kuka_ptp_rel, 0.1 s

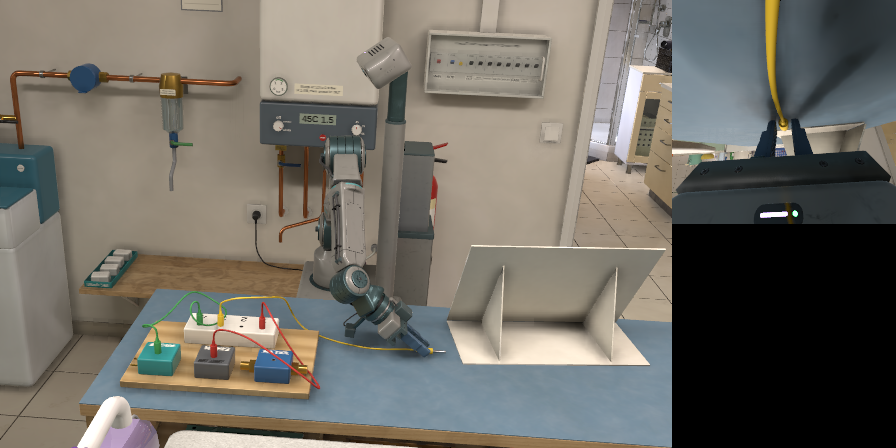R joints -93 35 3 98 59 60 58, -160 528 876, -76 -1 -65, 1 -100 0, 20. Torso joints 386. Base. Camera -18 1931 1705, 4 -93 -36, -100 -6 4

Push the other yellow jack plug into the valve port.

GRIP(0.2)
